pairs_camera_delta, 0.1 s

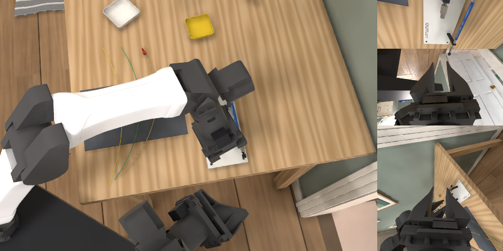R 96 177 723, 65 -45 61, -48 37 79, 30. L 67 27 819, 35 59 73, 87 -49 -3, 30. Camera 912, -1 -33 -94

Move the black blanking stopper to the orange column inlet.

R: rotation rx=-0.1 ry=+0.1 rz=+0.0 grip=-1 | L: position x=+28 y=+9 z=+14 rotation rx=+2.9 ry=+9.7 rz=+9.4
